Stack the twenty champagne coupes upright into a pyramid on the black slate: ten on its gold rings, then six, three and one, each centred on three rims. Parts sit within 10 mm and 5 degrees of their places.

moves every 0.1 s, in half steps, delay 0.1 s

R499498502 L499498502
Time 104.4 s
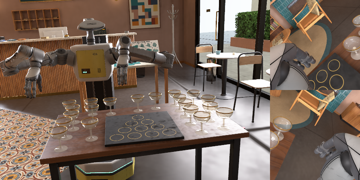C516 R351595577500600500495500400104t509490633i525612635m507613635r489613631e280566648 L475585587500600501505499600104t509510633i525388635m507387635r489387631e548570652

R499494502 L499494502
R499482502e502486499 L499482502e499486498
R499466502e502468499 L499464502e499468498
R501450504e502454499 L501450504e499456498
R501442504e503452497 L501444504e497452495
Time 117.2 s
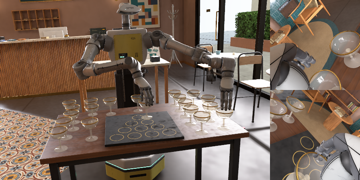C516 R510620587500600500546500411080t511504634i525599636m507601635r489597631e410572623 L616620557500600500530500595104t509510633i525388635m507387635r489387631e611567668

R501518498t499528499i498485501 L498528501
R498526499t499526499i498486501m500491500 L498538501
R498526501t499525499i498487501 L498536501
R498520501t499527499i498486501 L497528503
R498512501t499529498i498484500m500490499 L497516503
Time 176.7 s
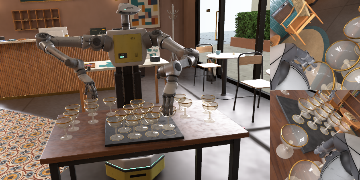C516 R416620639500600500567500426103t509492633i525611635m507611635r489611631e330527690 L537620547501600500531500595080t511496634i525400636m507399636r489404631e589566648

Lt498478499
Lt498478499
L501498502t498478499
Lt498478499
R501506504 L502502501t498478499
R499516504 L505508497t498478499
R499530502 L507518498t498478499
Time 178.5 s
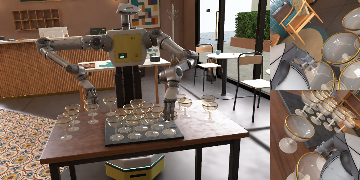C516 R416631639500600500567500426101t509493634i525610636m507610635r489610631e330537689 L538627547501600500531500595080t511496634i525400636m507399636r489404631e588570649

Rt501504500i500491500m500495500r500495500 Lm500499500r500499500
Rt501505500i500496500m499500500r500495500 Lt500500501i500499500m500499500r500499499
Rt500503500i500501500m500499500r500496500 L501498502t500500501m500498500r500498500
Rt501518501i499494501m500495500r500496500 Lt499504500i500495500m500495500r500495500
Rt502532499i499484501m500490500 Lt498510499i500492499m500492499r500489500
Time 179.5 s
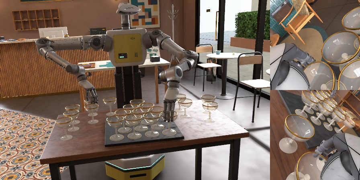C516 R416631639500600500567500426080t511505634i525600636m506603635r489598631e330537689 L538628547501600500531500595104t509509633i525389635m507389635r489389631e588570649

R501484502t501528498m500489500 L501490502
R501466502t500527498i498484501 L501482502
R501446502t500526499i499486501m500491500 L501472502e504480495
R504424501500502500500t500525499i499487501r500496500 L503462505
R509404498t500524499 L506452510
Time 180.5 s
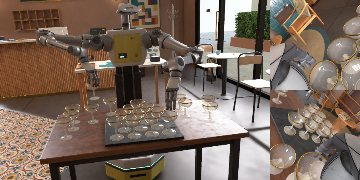C516 R425598634500600500563500422081t511504634i525599636m506602635r489597631e331521688 L543615556500600499531501595103t509508633i525389635m507389635r489389631e598564654

R594464445500510500500t499524499m500492500 L541508571502502501500
R601474442498510499500t499524499e573592352 L541508571
R603482443498510499500t499525499m500491500 L542506574502502501500
R602486445498510501500t499526499 L542506574502502501500
R602490445498510501500t499526499 L542506574e547484556
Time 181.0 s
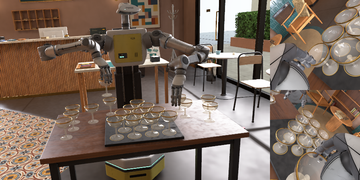C516 R449590620500600501555501417081t511504634i525600636m506602635r489597631e346545655 L553616574500600499532501595103t509508633i525389635m507389635r489389631e613564669

R600492444498508499500t499526498i499486500 L540506573502502501500
R601492442498508499500t499526498 L540506573
R599490442498508499500t499526498 L539506571502502501500
R599490442498508499500t499525499m501491500 L537506570502502501500
R598492444496508499500t498522499i499488501m501492500 L534506565
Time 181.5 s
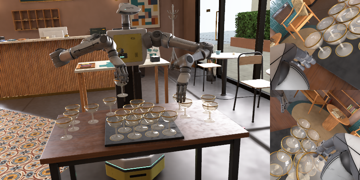C516 R476588605500600501549501413081t511504634i525599636m506602635r489597631e375553630 L564618593500600499533501594103t509508633i525389635m507389635r489389631e625560686

R596492445496506499500t498520500i499491501m501493500r501497500 L530504558502502501500
R582500452t498518500m500493500 L524504548
R558516462498502499500t498518500e559518483 L521502539
R531526477t498522499i499488501m500492500 L513500528
R511528491t498525499i499487501r500496500 L507500519
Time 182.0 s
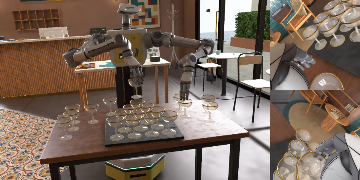C516 R497589593499600501546501411082t511503634i525600636m506602635r489597631e398553619 L571620605500600500535500594103t509508633i525389635m507389635r489389631e631556699

R499520498t498527499i499486501m500491500 L501498511
R496510501t498526498
Rt498527498
Rt498527498
Rt498526498
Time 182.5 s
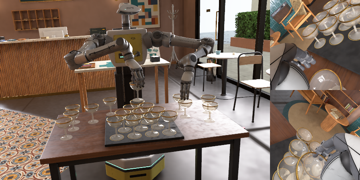C516 R498593592500600500546500411081t511504634i526600636m506602635r489597631e400556620 L572620607500600500535500594103t509508633i525389635m507389635r489389631e632554702

Rt498525498
Rt498524499i498487501
R496496501t497522499i498488500m500492500 L496498501
Rt497520499i499489500 L494498500
R495498503t497520500m500493500r500497500
Rt497519500i499491501
Rt497517500i499492501m501494500
Rt497518500
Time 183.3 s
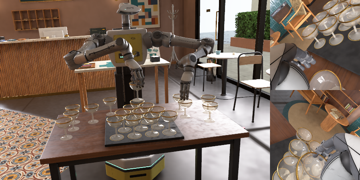C516 R497593592500600500546500411081t511503634i525599636m506602635r489597631e399556620 L571620607500600500535500594103t509508633i525389635m507389635r489389631e632555701

R498502499t497523499i499489501m500493500 L499508502
R496512499t497525499i499487501m500492500r501496500 L499522502
R496522501t497526499 L499534502
R498526501t497526498 L499542502
R498524501t497526498i498487500 L499536502
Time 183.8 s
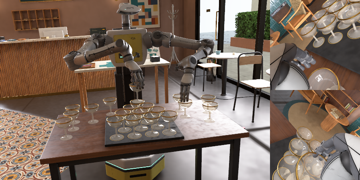C516 R497596592500600500546500411081t511503634i526599636m507602635r489597631e399557620 L571624607500600500535500594103t509508633i525389635m507389635r489389631e631558701

R498518501t498527498i498486500m500491499r500496500 L497526503
R497508503t497526498i498487500 L499512504
Rt497523499i499488501m500492500
Rt497520499i499491500m500493500r500497500 L498498501
Rt496517500i499492501m501494500
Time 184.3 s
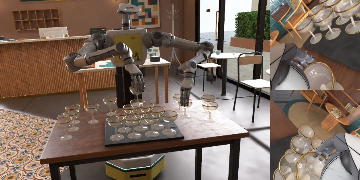C516 R497600592500600500546500411081t511504634i525599636m506602635r489597631e398559621 L571630607500600500535500594103t509508633i525389635m507389635r489389631e630562702

R498500501t497513500i499493500m500495500r500498500 Lt501496500i500503500m500502500r500502500
Rt499505500i500497500m500498500r500499500 Lt501493500i500506500m500506500r500505500
Rt500501500i500501500m500501500r500501500 Lt501493500i500509500m500509500r500508500
Rt500501500 Lt501493500i500505500m500506500r500505500
Rt500500501m500501500r500501500 Lt501495500i500506500m500506500r500505500
Rt500499500i500501500m500501500r500501500 Lt500495501i500502501m500501501r500506500
Rt500498500i500503500m500503500r500503500 Lt500485501i500508501m500505500r500506500
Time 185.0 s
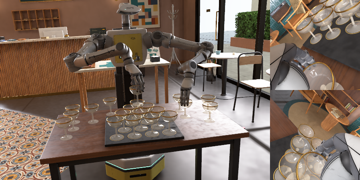C516 R497600592500600500546500411085t511501634i525601636m506604635r489598631e398559621 L571630607500600500535500594085t511499633i525398635m507397635r489397631e630562702

Rt499493499i500506500m500506500r500508500 Lt501474500i499514501m500508500
Rt498490499i499506500m500508500r500510500 Lt502466498i499519501m500511500r500505500
Rt499492500i499504500r500509500 Lt501467498
Ri500503500m500502500 Lt501468497i499518500m500511500r500505500
Rt500500501i500502500m500499500 Lt501468498r500505500
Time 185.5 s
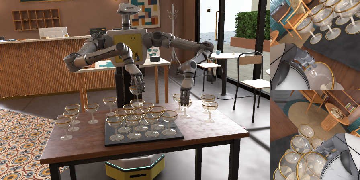C516 R497600592500600500546500411103t509491633i525608636m506612635r489609631e398559621 L571630607500600500535500594081t511496634i525400636m507398635r489401631e630562702

Rr500501500 Lt501468497
R499490502 L498494501t501469497
R498480501 L498486501t501470497i498516500
R498462501 L498474501t501472498i498515500m500509499
R491448502 L498462501t500476499i499513500
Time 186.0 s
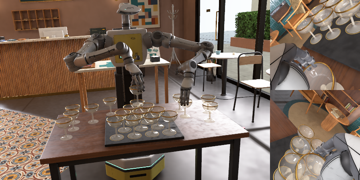C516 R497598592500600500546500411104t509491633i525610635m506611635r489611631e399558621 L571630607500600500535500594081t511496634i525400636m507398635r489402631e631561702

R471442492500504500500e482474499 L496448501t500480500i499510501m500506500r500504500
R445448483500510500500e465478507 L490438497t500484500i499508500m500505500r500503500
R420476474500516500500 L480430490t500487500i499507500m500504500
R405508468500522500500 L469426485t500486500m500505500
R399528466500528500500 L456428480t500486500i499507501
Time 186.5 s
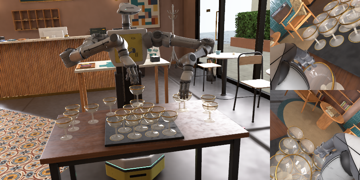C516 R488587588500600500540500408103t509491633i525610636m506611635r489611631e391552622 L570617606500600500534500594082t511497634i525400635m507398635r489402631e632554700

R399532466500530500500 L447434475500498500500t499488501i499506501
R401532467500534500500e445516533 L439442471t499489501m500504500e477496438
R404534466500536500500 L436452468t499487500e467502429
R404534466500536500500 L431460465t500482500i499509501m500506500e462508425
R403532467499536502500 L427468464498498499500t500473499i499514501m500508500r500504501e456512424
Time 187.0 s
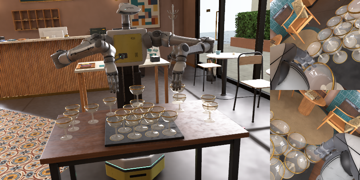C516 R462595579501600500513500401103t509491633i525610636m506611635r489611631e375555630 L556601599500600500533500594083t511498634i525400635m507398635r489402631e627551686

R405532470499538502500 L425472463t500475499
R409530469498538501500 L425472463t500475499i499513500
R409532469498538499500 L427474464500498500500t500476499r501503500
R407530469500538500500 L425476463t500476499
R405532468499538502500 L425476463t499478500i499512501
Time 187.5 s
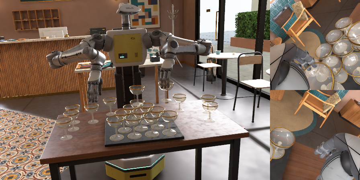C516 R438604569501600500479500402103t509491633i525610636m506611635r489611631e365556637 L537594588500600500532500595081t511497634i525401635m506398635r489402632e615554667

R404532466499536502500 L428476462t499480500i499511501m500507500r500502500
R403534467499534502500e488514515 L429476462498498499500t499481500i499510501m500506500
R405532468499532502500e490516514 L429476464t499479500
R407530469498530501500 L434480468t499477499i499512500m500507500
R413528470498526499500 L445488473t499476499i499513500m501508500r500503500
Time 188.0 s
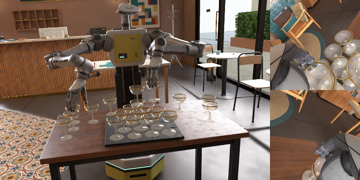C516 R413613560500600501449501414103t509491633i525610636m506611635r489611631e360558642 L518589577501600500531499595082t511497634i525400636m506398635r489402632e599553651

R424524475498520499500 L465504484t499476499
R441518482499514502500 L483518493t499477499i499512501
R460510487499508502500 L498524501t499479500i499511501m500507500
R477506492498504501500 L501516502499500502500t499480500
R490502497498502501500 L501506502t499480500
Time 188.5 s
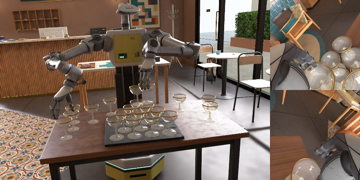C516 R394620553500600501436501423103t509491633i525610636m506611635r489611631e358559644 L510591573501600500531500595082t511497634i525400636m507398635r489402631e591555646

L501500502t499478499
Lt499476499i498513500m500508500
Lt499476499
Lt499477499
Lt499478500i499511501m500507500r501503500
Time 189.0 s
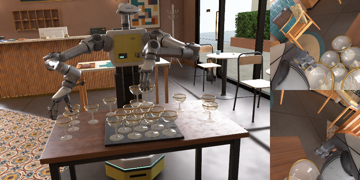C516 R393620553500600500435500424103t509491633i525610636m506611635r489611631e358559644 L510592573500600500531500595081t511497634i525401635m507398635r489402631e591556646

Lt498480500
R506496502 L505498504t498481500i499510501
Lt498479500i499511501
Lt499476499i498513501m500508500
Lt499474499
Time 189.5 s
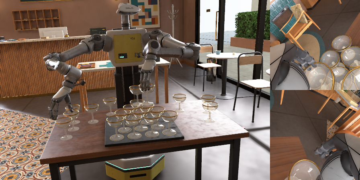C516 R393620552500600500435500424103t509491633i525610636m506611635r489611631e358559644 L510592573500600500531500595082t511497634i525400636m507398635r489402631e592556647

R501496502 Lt499473498i498515500m500509500
R501498502 L501498502t499472498r500504500
R501508502 L504504501t499472498i499516500
R501522502 L504512501t498474498i499515500
R501534502 L504522501t498476499i499513501m501508500
